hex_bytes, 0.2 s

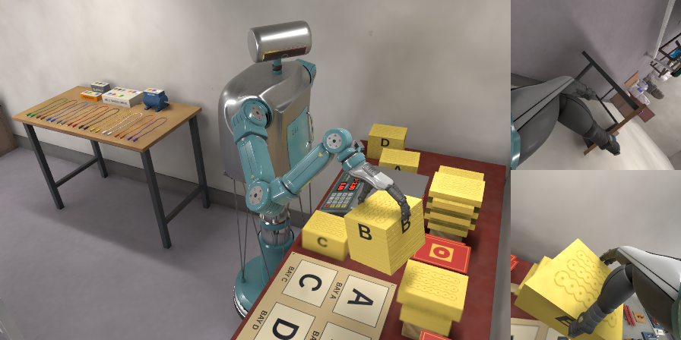R 294 728 896, 17 97 -19, 64 -26 -73, 96, tips 15 -25 116, 22 116 118, 5 116 119. L -222 1194 1903, -81 -39 44, 36 -92 -17, 96, tips 15 12 123, 21 -106 124, 4 -106 125. Base. Camera 1933, -4 54 84, 100 7 0

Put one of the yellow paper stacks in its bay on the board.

800800800800800800000800800800800800800800800800800800800800800800000800800800800800800800800800800800800
